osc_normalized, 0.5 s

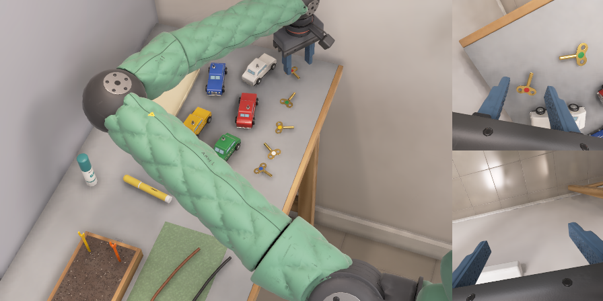R 636 84 1049, 0 0 -100, 0 100 0, 110. L 712 531 866, 0 0 -100, -79 62 0, 50. Camera -411 193 2146, 52 26 -81, 36 -93 -7

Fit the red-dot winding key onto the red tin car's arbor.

[0.000, 0.000, 0.000, 0.000, 0.000, 0.000, -1.00, -0.022, 0.005, -0.187, 0.004, 0.009, -0.023, 0.78]
